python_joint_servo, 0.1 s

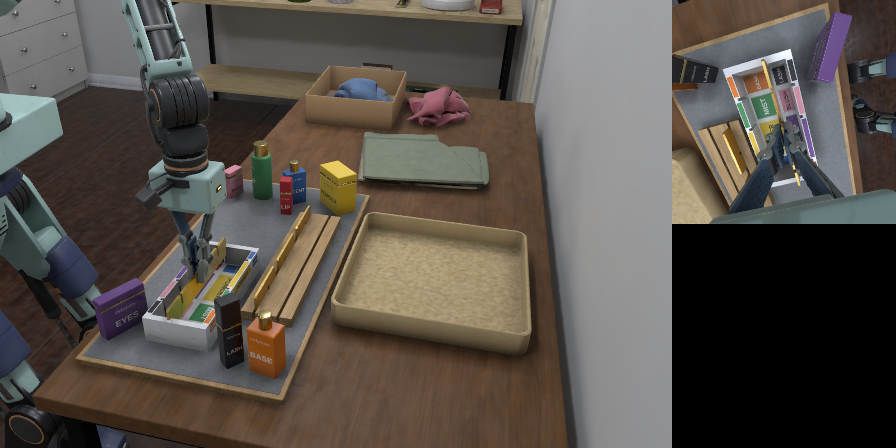R joints -14 48 -37 105 42 42 45, 500 -122 856, 0 0 -100, -100 5 0, 3. Torso joints 384. Camera 866 -873 1420, -16 85 -51, 98 20 2
arm.servo_j([-0.242, 0.839, -0.653, 1.830, 0.739, 0.737, 0.794])
arm.gripper.move(0.003)
torso.move(0.384)

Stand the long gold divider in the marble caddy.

arm.servo_j([-0.235, 0.850, -0.643, 1.829, 0.747, 0.726, 0.788])
arm.gripper.move(0.000)
